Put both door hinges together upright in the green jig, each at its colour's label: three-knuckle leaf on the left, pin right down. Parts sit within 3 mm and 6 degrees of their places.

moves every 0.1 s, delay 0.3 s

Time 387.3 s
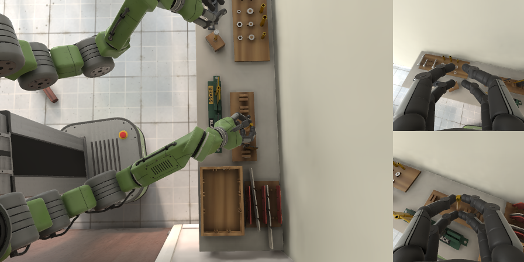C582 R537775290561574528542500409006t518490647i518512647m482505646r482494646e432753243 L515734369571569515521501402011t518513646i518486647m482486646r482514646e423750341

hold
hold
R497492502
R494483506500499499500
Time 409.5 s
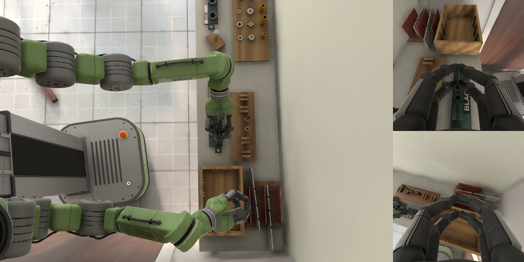C582 R530760232564574520529500404000t519493646i518506646m482507646r482494646e424754225 L518796287503567426400502498000t518506645i518494646m482494645r482506645e439749329

L499499500
hold
Re498495500 L499500500e503491500
L499502500
L499504500
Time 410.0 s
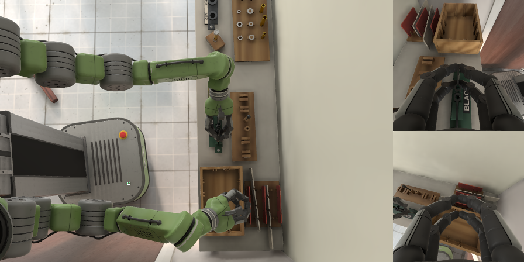C582 R530760232564574520529500404000t519493646i518506646m482507646r482494646e424754225 L518797287503567426400502498000t518506645i518494646m482494645r482506645e439750329

L498506500
L499504501t500473482i500541467m500539470r500463473
L499503502
L499500504
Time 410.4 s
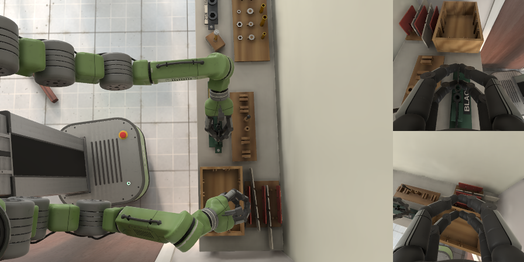C582 R530760232564574520529500404000t519493646i518506646m482507646r482494646e424752225 L518799287503567426400502498000t518506645i518494646m482494645r482506645e439748329

L498500507
L498500509
L499500508
L499500506
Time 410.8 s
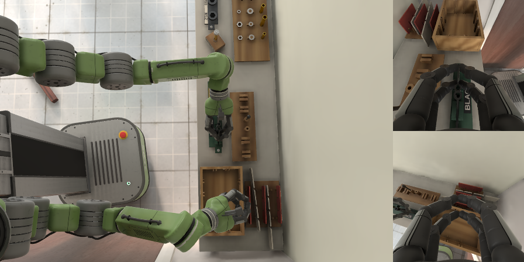C582 R530760232564574520529500404000t519493646i518506646m482507646r482494646e424752225 L518800289503567426400502498000t518506645i518494646m482494645r482506645e440748329

hold
hold
hold
hold
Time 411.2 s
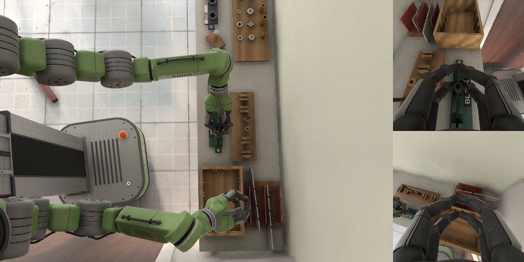C582 R530760232564574520529500404000t519493646i518506646m482507646r482494646e424752225 L518800291503567426400502498000t518506645i518494646m482494645r482506645e440747330

L499500501t500479487i500533477m500531479r500470481
Lt500492496i500513494m500512494r500489495
Lt500501500i500500501m500499500r500501500
Rt500503499 Lt500501500i500499500
Lt500501500i500498500m500499500r500501500
Lt500502499i500498499m500499499r500501499
Lt500503499i500497499m500497499r500503499
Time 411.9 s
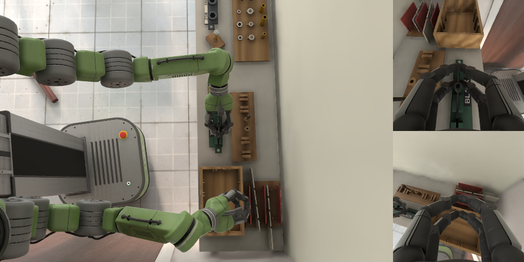C582 R530760232564574520529500404000t519493646i518506646m482507646r482494646e424752225 L518800291503567426400502498000t519508646i518492647m482492646r482508646e440747331

Rt500502499 Lt500503499m500497499r500503499
Lt500502500i500498500m500497500r500503500
Lm500499500r500501500
L498497500t500504501i500495501m500495501r500504501
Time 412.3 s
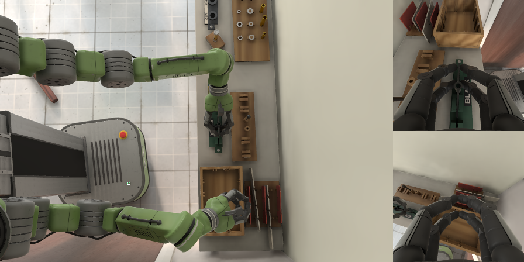C582 R530760232564574520529500404000t519493646i518506646m482507646r482494646e424752225 L518800291503567426400502498005t519511645i518489646m482489645r482511645e440747331

L499490500t500505501i500494501m500495501r500505501
L499482500t500505501m500495501r500505501
L499471500500499500500t500503501i500496500m500497501r500504501
L500463501500497500500i500498500
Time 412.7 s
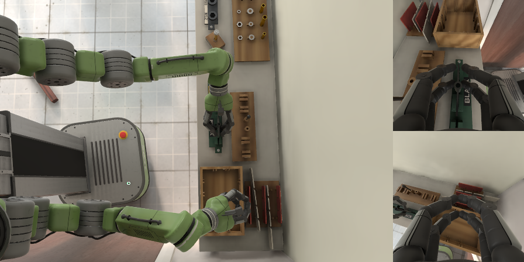C582 R530760232564574520529500404000t519493646i518506646m482507646r482494646e424752225 L518798292503567426400502498013t519515646i518486646m482485646r482514646e440747331

L502459502500492501500
L505458504501487501500m500499500
L508459506501484501500
L510459507501482501500
